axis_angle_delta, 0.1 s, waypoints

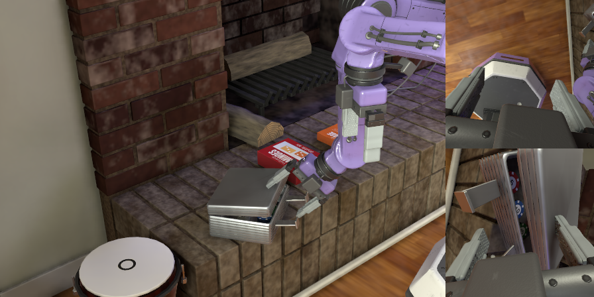R 480 -309 81, 62 -35 -71, 62 -34 71, 94. L 424 -17 370, 0 0 -100, 0 -100 0, 94. Camera 850 971 933, -15 -87 -47, -98 20 -5

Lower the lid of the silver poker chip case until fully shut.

right position: -0.4 0.2 -1.3; rotation: -0.27 0.49 -0.83 0.3
left position: 0.0 0.0 0.0
